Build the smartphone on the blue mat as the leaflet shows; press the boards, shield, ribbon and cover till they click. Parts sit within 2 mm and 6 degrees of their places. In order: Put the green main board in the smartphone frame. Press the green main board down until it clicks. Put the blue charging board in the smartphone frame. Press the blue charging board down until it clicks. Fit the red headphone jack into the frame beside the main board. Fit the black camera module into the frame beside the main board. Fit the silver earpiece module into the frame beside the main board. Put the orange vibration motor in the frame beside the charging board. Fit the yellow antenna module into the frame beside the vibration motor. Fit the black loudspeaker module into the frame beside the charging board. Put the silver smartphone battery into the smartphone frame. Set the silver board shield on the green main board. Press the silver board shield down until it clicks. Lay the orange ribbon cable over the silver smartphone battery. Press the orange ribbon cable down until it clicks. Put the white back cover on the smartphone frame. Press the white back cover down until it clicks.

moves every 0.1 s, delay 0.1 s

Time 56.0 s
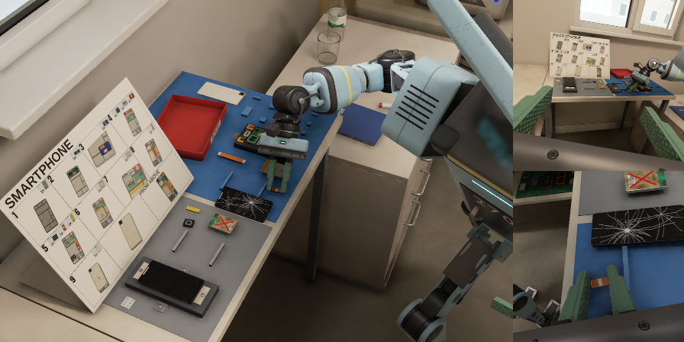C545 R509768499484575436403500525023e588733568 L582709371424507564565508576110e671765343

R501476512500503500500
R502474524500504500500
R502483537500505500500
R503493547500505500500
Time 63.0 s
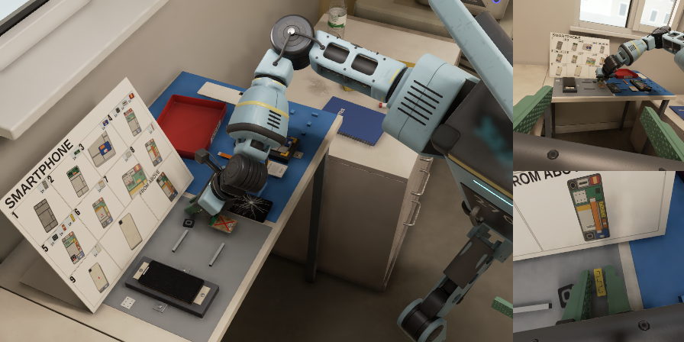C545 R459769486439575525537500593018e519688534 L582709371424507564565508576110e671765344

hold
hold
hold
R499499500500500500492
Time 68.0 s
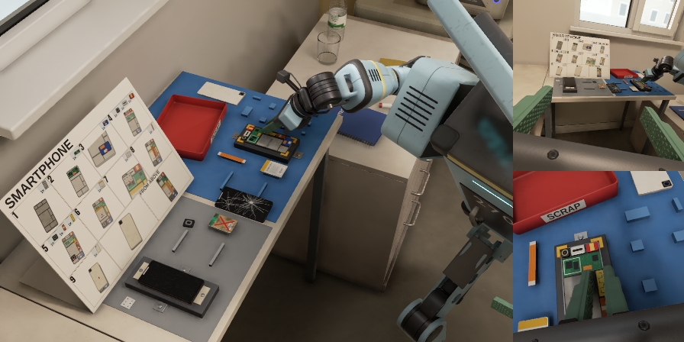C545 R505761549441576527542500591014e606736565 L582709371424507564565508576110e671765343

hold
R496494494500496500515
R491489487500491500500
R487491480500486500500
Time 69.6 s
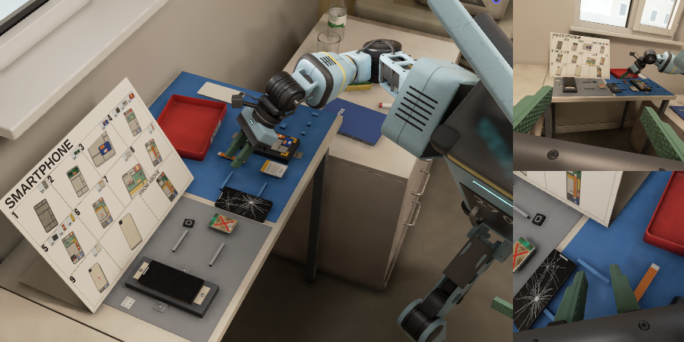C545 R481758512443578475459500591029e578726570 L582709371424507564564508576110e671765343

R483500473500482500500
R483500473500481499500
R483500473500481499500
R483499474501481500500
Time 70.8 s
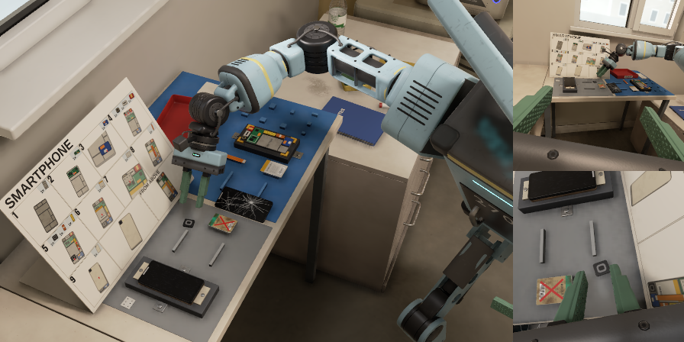C545 R460759477481580443405500531029e535705554 L582709371424507564564508576110e671765344

R494513491500492500500
R498510497500497500500
R500503500
hold
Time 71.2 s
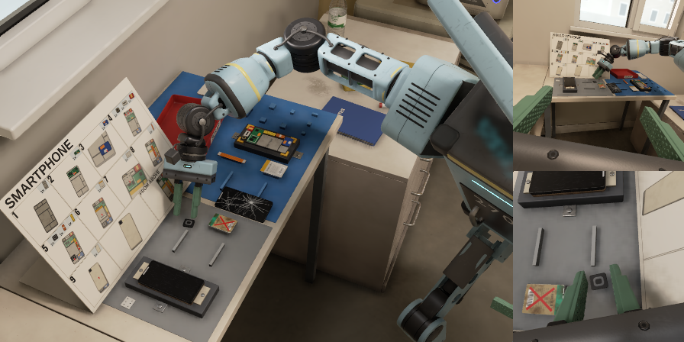C545 R457763474487580442402500521029e527698547 L582709371424507564565508576110e671765344

hold
R499499500500507500500
R499498500499514500500
R499499500499517501500
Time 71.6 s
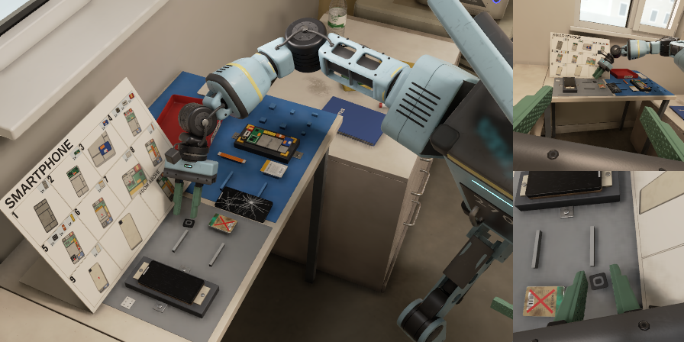C545 R457763474483580443404500528029e528699547 L582709371424507564565508576110e671765344

R499500500499517501500
R499500500499518500500
R499499500499518500500
R499499500499518501500
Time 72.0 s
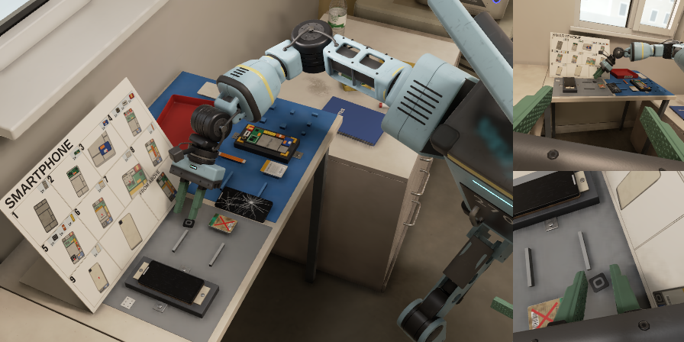C545 R457762474468579448415500552029e532702552 L582709371424507564565508576110e671765344

R499500501499518501500
R499500501499518500500
R499500501499518500500
R499500501500518500500
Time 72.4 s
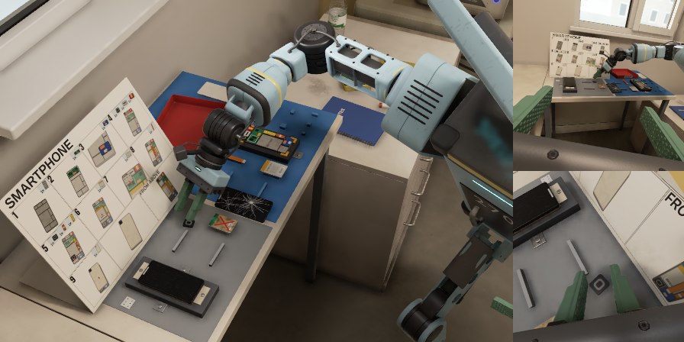C545 R456762475455578457431500572029e534704553 L582709371424507564565508576110e671765344

R499500501500518501500
R499500501499519501500
R499500501499519501500
R499500501500518500500
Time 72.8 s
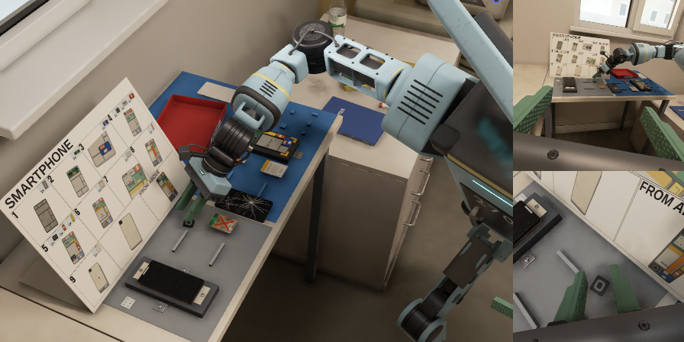C545 R456762475444577470453500588029e532703552 L582709371424507564565508576110e671765344

R499500501500518500500
R499499501499518501500
R499499502499518501500
R500500502500518501500e489493487 Le500500500
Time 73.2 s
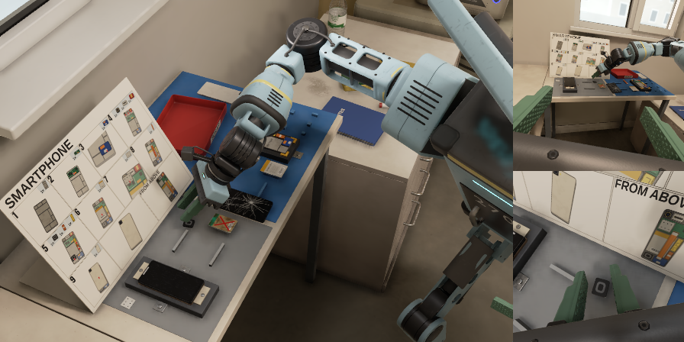C545 R455762475437577486478500597029e528699548 L582709371424507564565508576110e671765344

R500500502500518501500
R500501502500518500500
R499499501500518501500
R499500502500517501500
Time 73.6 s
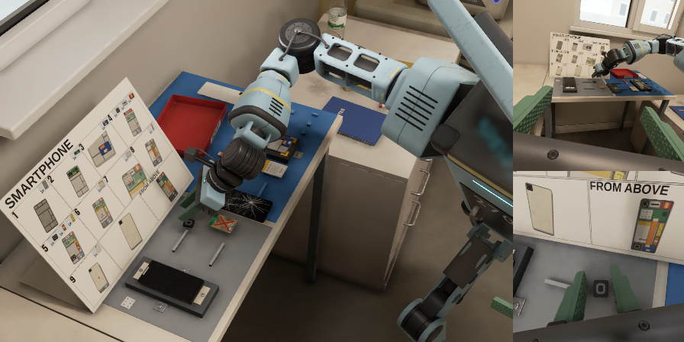C545 R455762476435576503504500600029e523696542 L582709371424507564564508576110e671765344

R499500502500515500500
R500500501500509500500
hold
R500500500
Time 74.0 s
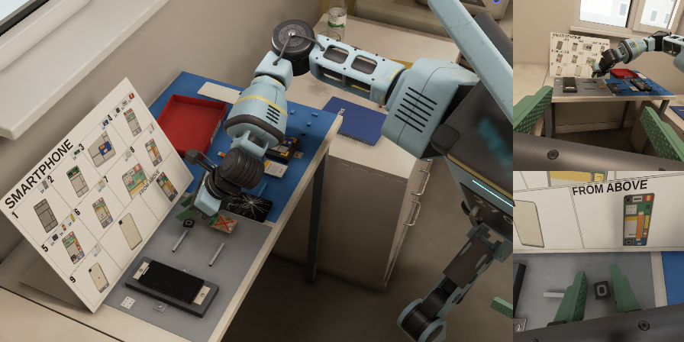C545 R455762476436575514522500598029e519692536 L582709371424507564564508576110e671765344

hold
R500501500
R500506499
R499513498
R499515498
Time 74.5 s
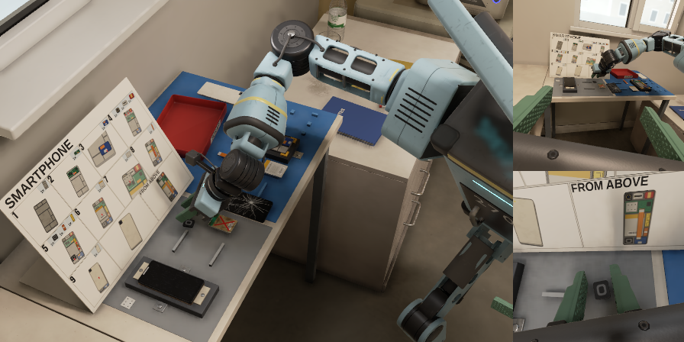C545 R455764476436575514521500598029e519693535 L582709371424507564565508576110e671765344

R499515499
R500512500
R500508500
hold
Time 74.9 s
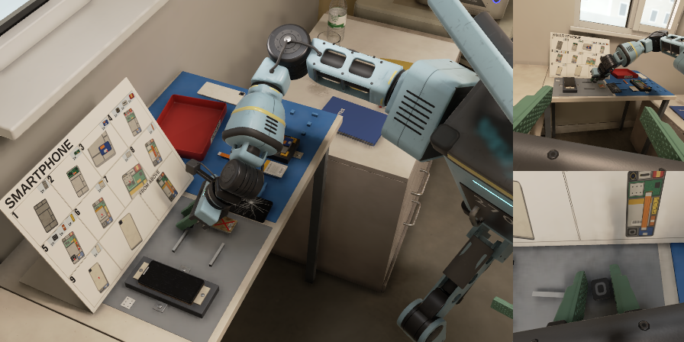C545 R455770476436575514521500598029e517693532 L582709371424507564565508576110e671765344

hold
R500503500500500499500
hold
hold
R501500500
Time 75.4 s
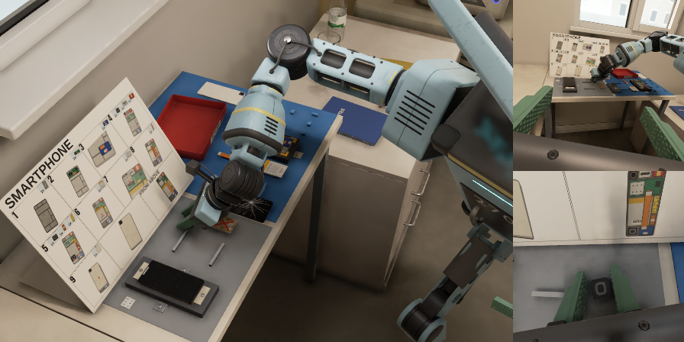C545 R455770476436575514521500598029e517693532 L582709371424507564565508576110e671765344

R502498499
R502497499
hold
hold
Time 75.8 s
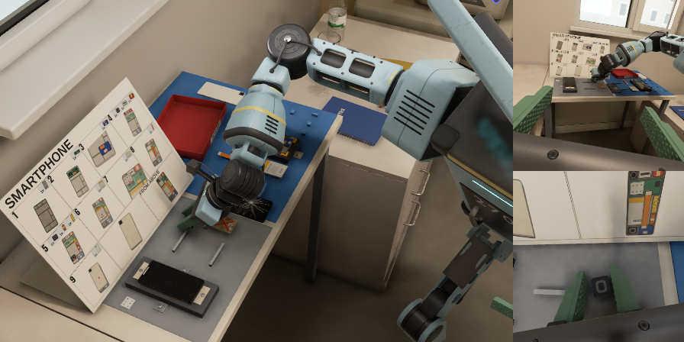C545 R456769475436576514521500598029e517693532 L582709371424507564565508576110e671765344

R499500500500500500490
hold
R500500500
hold
R500499500
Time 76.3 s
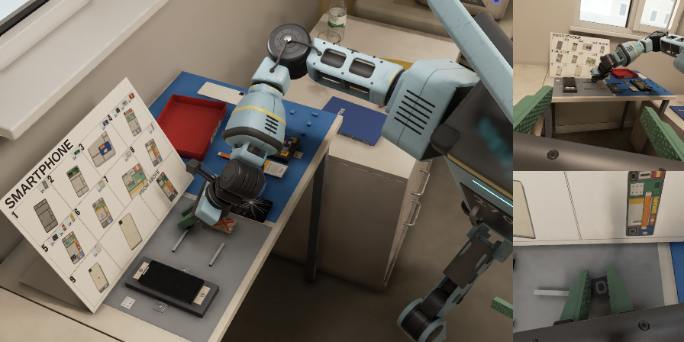C545 R455769475436576514521500598021e517693532 L582709371424507564565508576110e671765344

R501490500500498500500
R502481501500494500500
R508475507500489500500
R515476513500484500500
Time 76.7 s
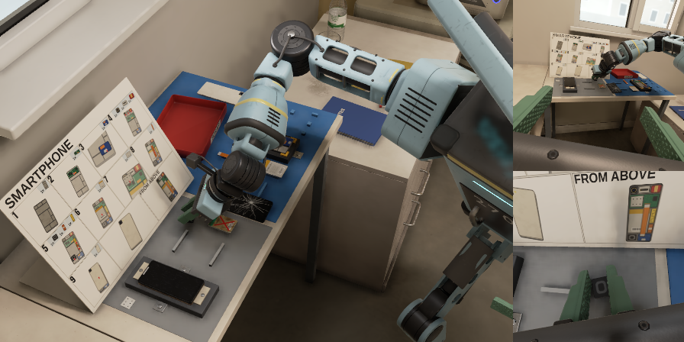C545 R456763476435576510515500599021e519693535 L582709371424507564565508576110e671765344

R522484520500482500500
R526493523500482500500
R529498525500482500500e555545543
R529500526500481500500e557539534
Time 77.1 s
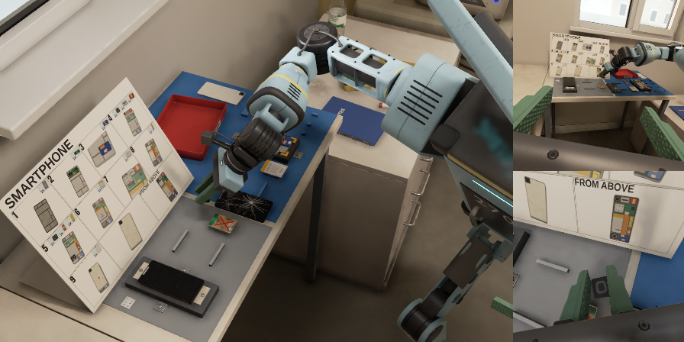C545 R466757485435576493490500599021e535705555 L582709371424507564565508576110e671765344

R528501527500481500500
R528501527500482500500
R528501526500482500500
R528501526500482500500
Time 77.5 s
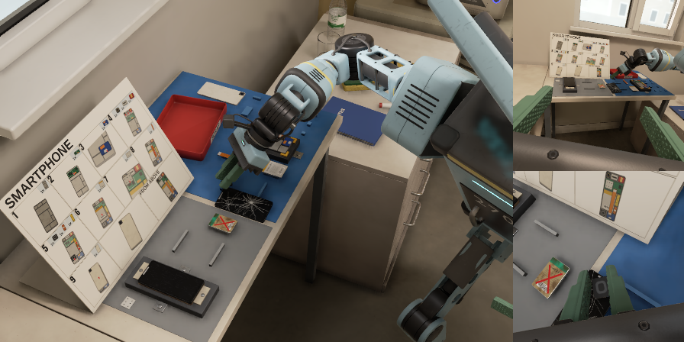C545 R478757497440576476463500593021e560720567 L582709371424507564565508576110e671765344

R529500527500481501500
R529500527500481501500
R528500527500482500500
R528501527501482500500
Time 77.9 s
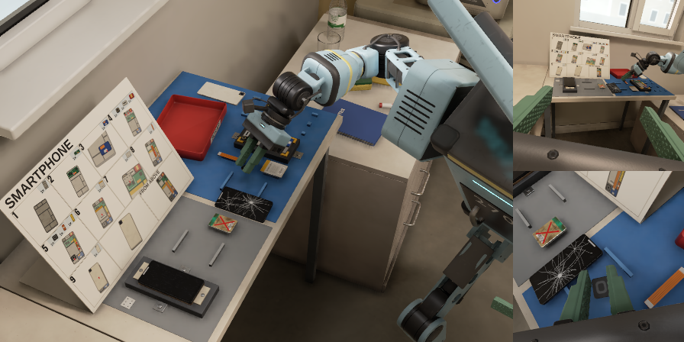C545 R490757508448575460440500580021e582723572 L582709371424507564565508576110e671765344

R529501527501481500500
R529501527500481500500
R529501527500482500500
R528502525500482500500
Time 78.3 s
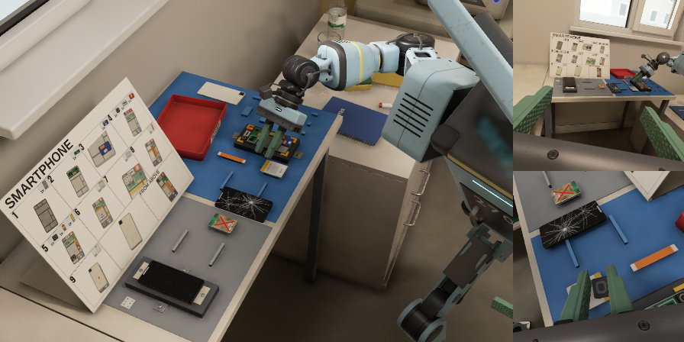C545 R503757520460576448421500561021e597722572 L582709371424507564565508576110e671765344

R525504522500484500500
R519506518500487500500
R511508511500492500500
R505509505
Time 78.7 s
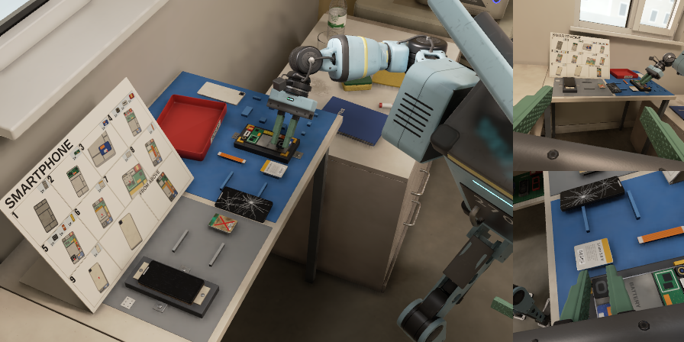C545 R512759529471575441410500543021e605724570 L582709371424507564565508576110e671765344

R501506501
R500502500501500499500
hold
hold
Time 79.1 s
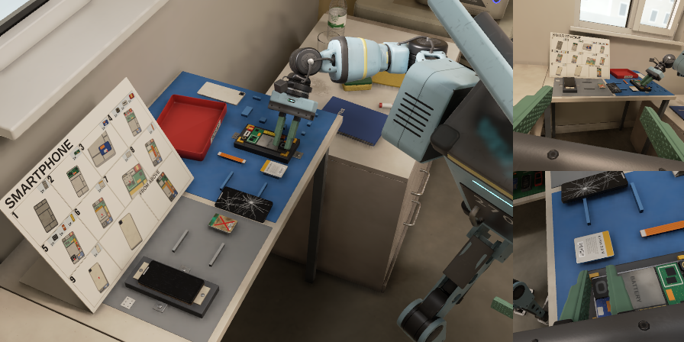C545 R513761530473576441409500542021e605724570 L582709371424507564565508576110e671765344

R499502500
R499504499
R499504499
R500503500
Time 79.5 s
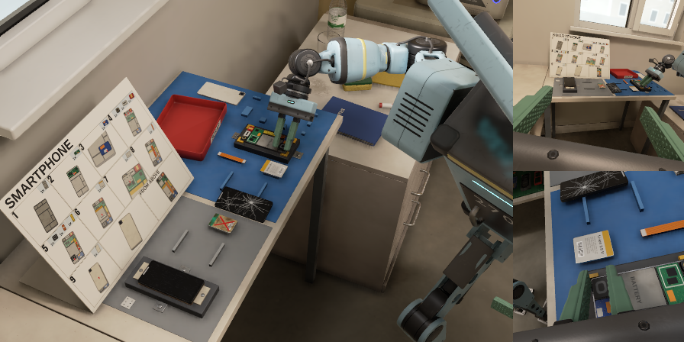C545 R513762530473576441409500542021e605724570 L582709371424507564565508576110e671765344

R500502500
R501501499
hold
R500501500500500501504
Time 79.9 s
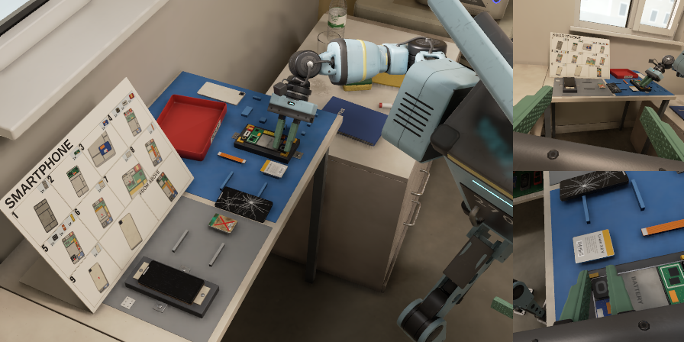C545 R513763529473576441409500542021e605725570 L582709371424507564565508576110e671765344

hold
R500500500
R500495500
R500492500
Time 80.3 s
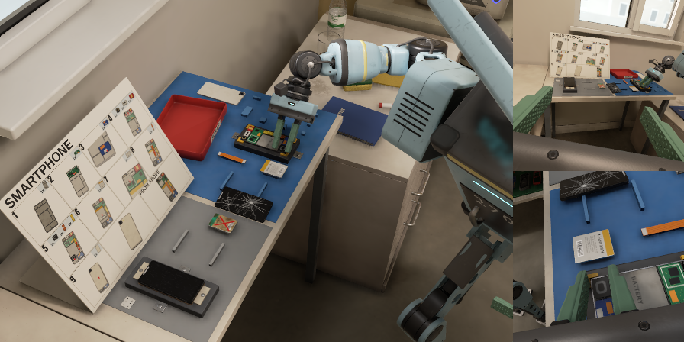C545 R513763529472576441409499542025e605725570 L582709371424507564565508576110e671765344

R500494500
hold
hold
hold
R497494493499500500540
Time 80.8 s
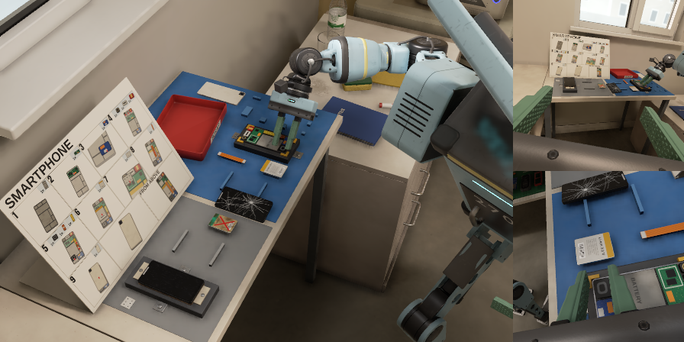C545 R513761529472576441409499542025e605724570 L582709371424507564565508576110e671765344

R494489486497500500540
R491492477496500501537
R490498473496500502500
R492504477497500502500
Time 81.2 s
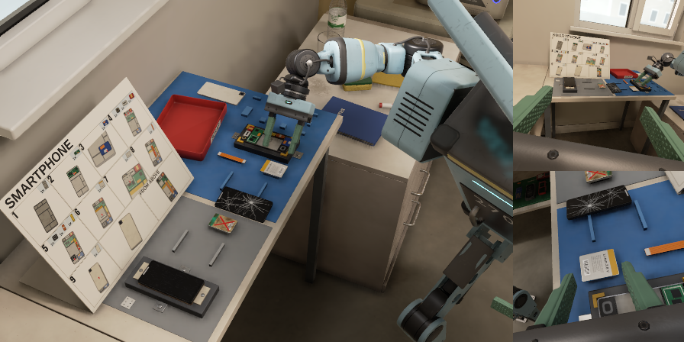C545 R510758522472573438409500542064e602725570 L582709371424507564565508576110e671765344

R495508485498500501500
R497506493
R499503498
hold
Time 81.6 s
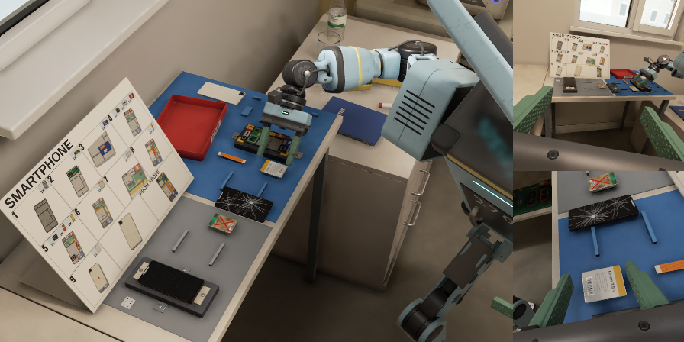C545 R508760517471571436409500542066e599727570 L582709371424507564565508576110e671765344

hold
R500507501
R500514501
R500518501
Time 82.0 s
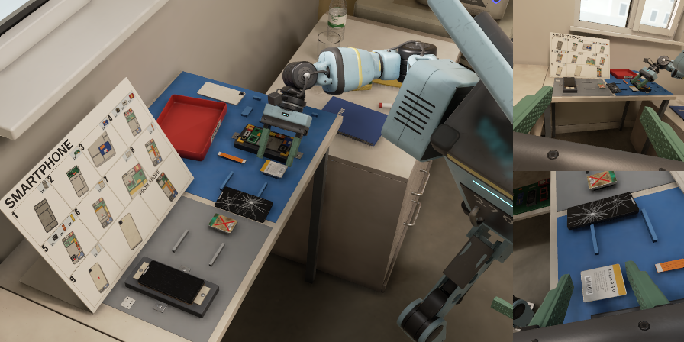C545 R508762517471571436409500542066e600727570 L582709371424507564565508576110e671765344

R501518500
R501515500
R500510500
R500505500500500501500
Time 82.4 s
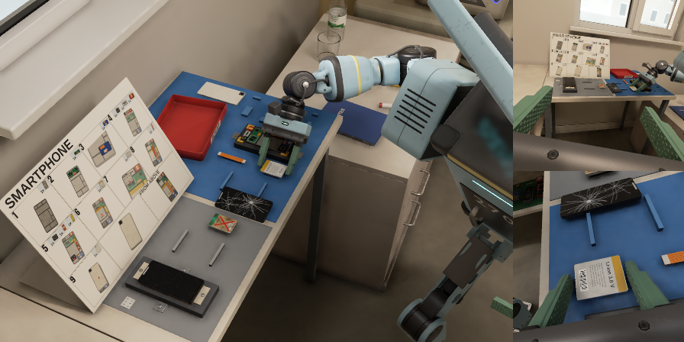C545 R508769517471571436409500542065e600730569 L582709371424507564565508576110e671765344

hold
hold
R500497500
R500491500
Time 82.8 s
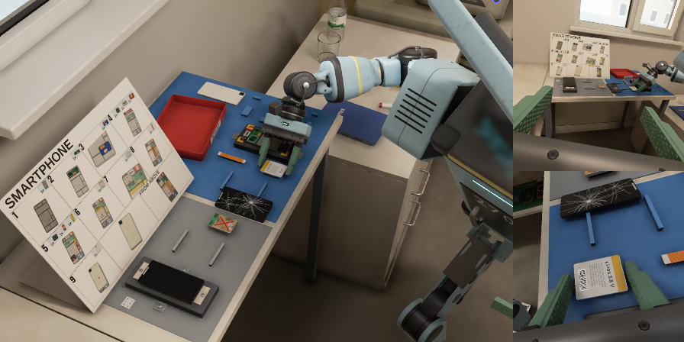C545 R508769517470570435409500542065e601731569 L582709371424507564564508576110e671765344

R500491500
R500496500
hold
R500500500500500500491
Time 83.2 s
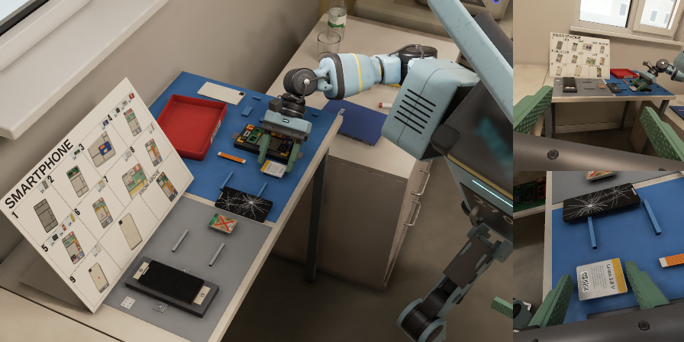C545 R508766517470571436409500542066e600729569 L582709371424507564565508576110e671765344

hold
hold
hold
R500498501
R500492501
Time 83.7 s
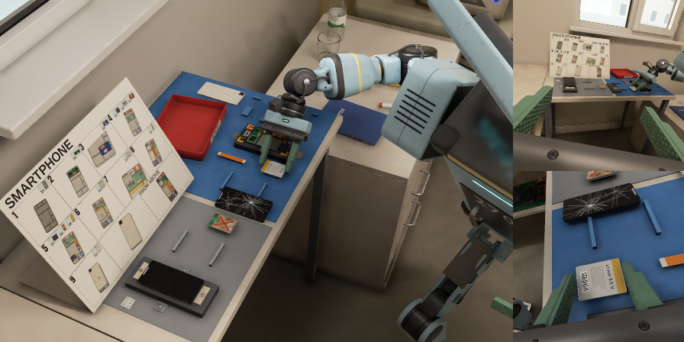C545 R508766517470571436409500542058e600729569 L582709371424507564565508576110e671765344

R499484503
R498480514
R497481526
R496488535
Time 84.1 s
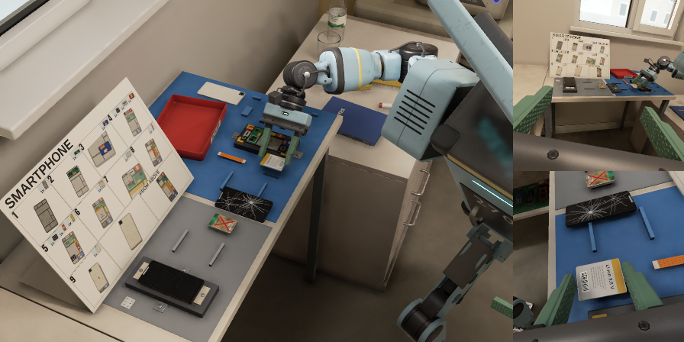C545 R508761520470571436409499542058e600728570 L582709371424507564565508576110e671765344

R496496537
R496503533
R497506526
R498508516
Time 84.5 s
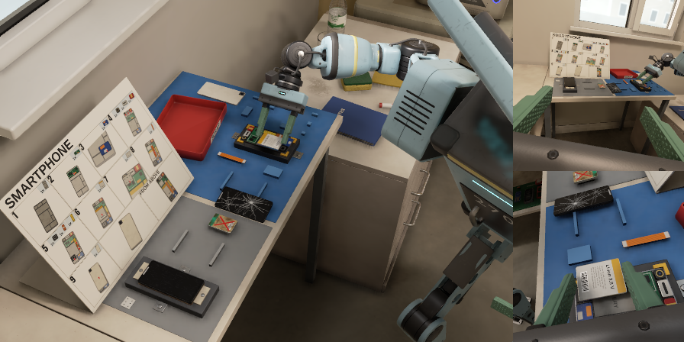C545 R506758534470570436409500542058e600727570 L582709371424507564565508576110e671765344

R499509507
R500506502
hold
hold
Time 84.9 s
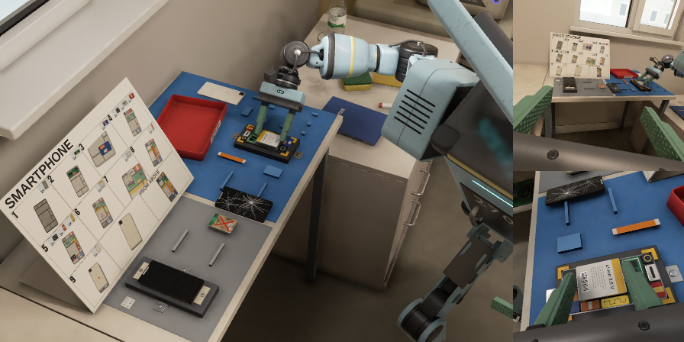C545 R506761539470570436409499542058e600727570 L582709371424507564565508576110e671765344

hold
R500502500
R500504500500501499500
R500504500
R500503499
